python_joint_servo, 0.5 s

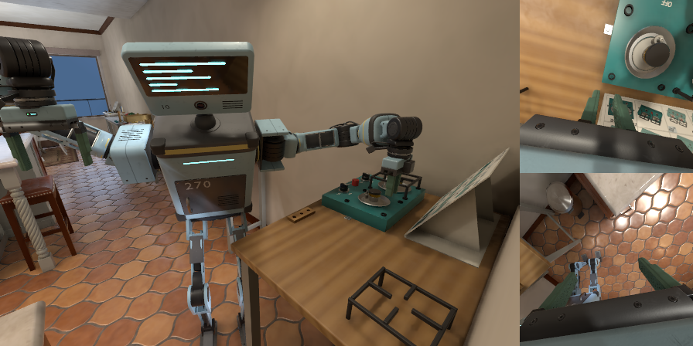R joints 8 123 57 107 -49 107 -134, 374 -324 1196, 0 0 -100, 0 -100 0, 110. L joints 103 98 -59 102 95 -105 33, 353 586 1005, 0 0 -100, -45 89 0, 25. Torso joints 382. Base. Camera 949 17 1343, -92 19 -35, 21 98 -2
right.servo_j([0.132, 2.152, 0.999, 1.872, -0.860, 1.862, -2.338])
right.gripper.move(0.110)
left.servo_j([1.791, 1.702, -1.022, 1.780, 1.664, -1.829, 0.571])
left.gripper.move(0.025)
torso.move(0.382)
base.move(0.000, 0.000, 0.000)

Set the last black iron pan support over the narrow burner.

right.servo_j([0.131, 2.150, 0.998, 1.874, -0.861, 1.860, -2.338])
left.servo_j([1.850, 1.313, -1.008, 1.676, 1.550, -1.923, 0.803])
